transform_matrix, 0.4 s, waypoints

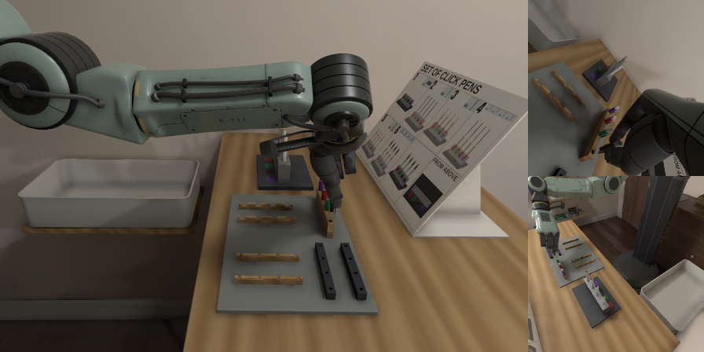R 795 -43 916, 30 4 -95, 19 98 10, 0, tips 20 43 148, 22 68 150, 8 52 82, -14 49 72. Camera 544 -578 1225, 20 88 -43, 98 -21 3
matrix: -0.935 0.194 0.296 0.795 0.216 0.975 0.043 -0.043 -0.280 0.104 -0.954 0.916; gripper: 0.000; thumb: 0.020 0.043 0.148; index: 0.022 0.068 0.150; middle: 0.008 0.052 0.082; ring: -0.014 0.049 0.072

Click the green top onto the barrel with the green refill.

matrix: -0.936 0.194 0.295 0.795 0.216 0.975 0.044 -0.043 -0.279 0.105 -0.955 0.928; thumb: 0.021 0.050 0.146; index: 0.023 0.062 0.148; middle: 0.008 0.053 0.077; ring: -0.014 0.051 0.068
